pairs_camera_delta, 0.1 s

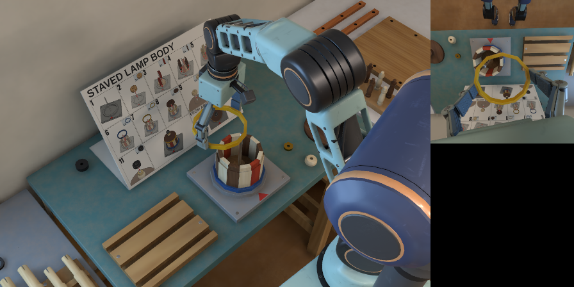R 11 -41 1286, -3 62 79, -56 64 -52, 126. Base. Camera 2028, 1 -62 -78

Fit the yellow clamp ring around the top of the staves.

position x=+38 y=+5 z=+29 rotation rx=-0.1 ry=+3.8 rz=+4.0 grip=-11
